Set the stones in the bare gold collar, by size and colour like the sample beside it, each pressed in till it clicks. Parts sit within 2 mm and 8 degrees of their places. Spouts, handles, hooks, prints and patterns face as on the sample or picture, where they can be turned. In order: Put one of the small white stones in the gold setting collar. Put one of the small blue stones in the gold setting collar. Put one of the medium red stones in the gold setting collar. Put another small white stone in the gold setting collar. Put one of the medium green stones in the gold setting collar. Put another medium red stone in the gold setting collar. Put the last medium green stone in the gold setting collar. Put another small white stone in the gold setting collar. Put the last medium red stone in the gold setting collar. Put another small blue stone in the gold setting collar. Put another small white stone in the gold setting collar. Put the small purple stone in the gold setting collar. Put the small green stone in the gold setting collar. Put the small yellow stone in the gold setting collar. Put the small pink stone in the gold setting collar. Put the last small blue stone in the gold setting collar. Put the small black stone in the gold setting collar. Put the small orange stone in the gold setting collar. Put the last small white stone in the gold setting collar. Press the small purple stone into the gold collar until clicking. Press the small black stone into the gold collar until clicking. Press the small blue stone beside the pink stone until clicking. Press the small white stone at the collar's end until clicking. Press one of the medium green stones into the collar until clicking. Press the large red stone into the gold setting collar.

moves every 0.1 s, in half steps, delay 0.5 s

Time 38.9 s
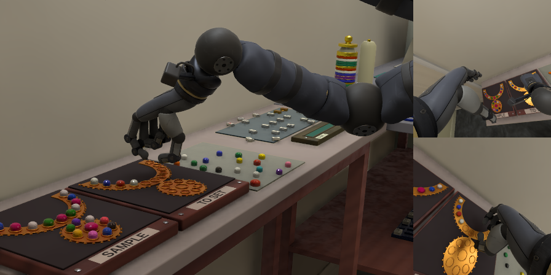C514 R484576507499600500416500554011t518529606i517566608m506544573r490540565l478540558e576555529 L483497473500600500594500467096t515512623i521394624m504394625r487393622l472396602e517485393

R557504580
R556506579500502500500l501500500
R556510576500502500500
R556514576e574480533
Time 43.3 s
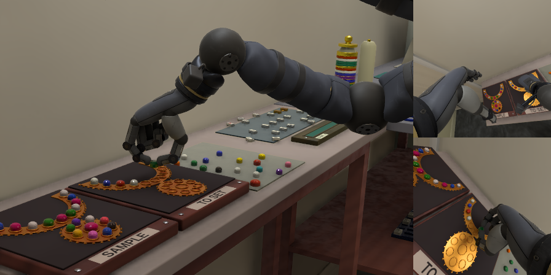C514 R483577503500600500403500526003t517534606i519558608m507545563r490542556l478541551e575555529 L483497473500600500594500467096t515512623i521394624m504394625r487393622l472396602e517485393

R500510500t501505498i501494497r499501499
R500518500t501508496i502491495
R500518500t501509496
R502514499t501510495i502490495
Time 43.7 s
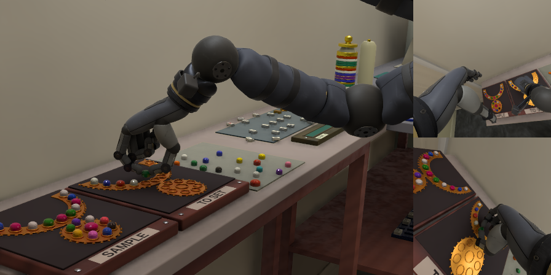C514 R481580500500600500403500523003t517534606i519558608m507545563r490542556l478541551e574555527 L483497473500600500594500467096t515512623i521394624m504394625r487393622l472396602e517485393

R502512499
R502514499
R500516497
hold
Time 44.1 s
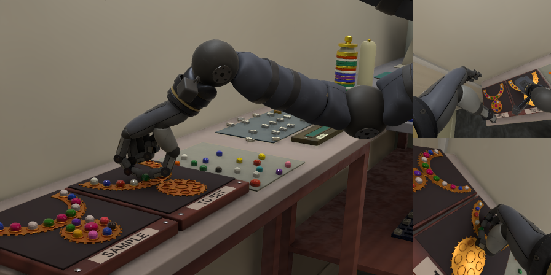C514 R480582500500600500403500523003t518533607i519558608m507545563r490543556l478541551e575556527 L483497473500600500594500467096t515512623i521394624m504394625r487393622l472396602e517485393

hold
R500510497t501507497i500492496
R500506497t501502499i500497499
R502504499t500499500i500501500
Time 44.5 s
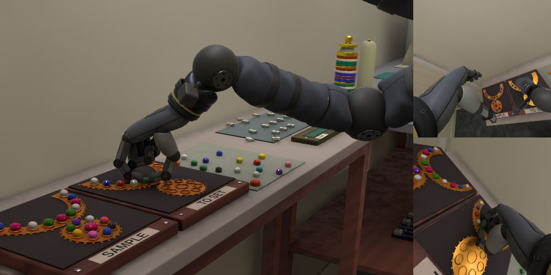C514 R481583500499600500403499523003t518534606i520558608m507545563r489543556l478541551e575557527 L484497473500600500594500467096t515512623i521394624m504394625r487393622l472396602e517485393

Rt500497500i500502500
R500502497t500496501i500504500
R499496498t500495500i500505500
R500486500t500497500i499507500m500499505r500498504l500499502
R501476504t500499500i498505500m500498507r500499504l501498506
